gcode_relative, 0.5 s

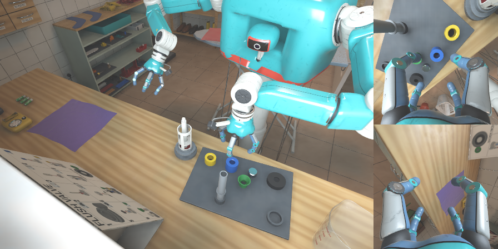R 478 -279 148, 62 1 -79, 57 -70 44, 81, tips 0 -48 123, 47 0 123, 0 47 123, -47 0 123. L 435 188 139, 1 1 -100, 28 -96 0, 76, tips 0 45 123, 45 0 123, 0 -45 123, -45 0 123. Camera 843 444 677, -45 -56 -69, -76 65 -3

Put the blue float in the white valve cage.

T1 G91 G1 X0.0 Y0.0 Z0.0 A0.0 B0.0 C0.0 S80.7
T2 G91 G1 X1.1 Y0.0 Z-52.7 A0.0 B0.2 C0.1 S76.6
